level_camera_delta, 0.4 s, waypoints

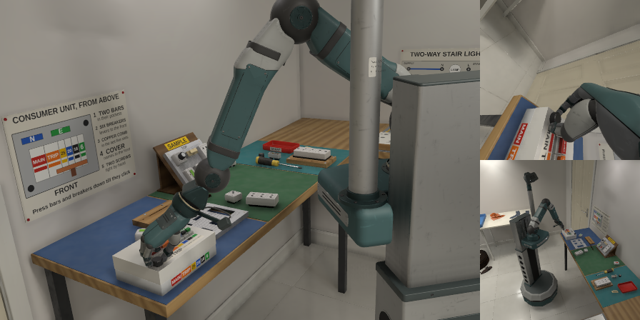R -216 505 878, -26 90 36, -82 0 -58, 7, tips 15 32 124, 15 64 126, 7 44 71. Base. Camera 586, -2 31 95, 100 6 0

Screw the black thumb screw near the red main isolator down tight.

R498499501462548485493t507545472i511451467m500500496 B500500500
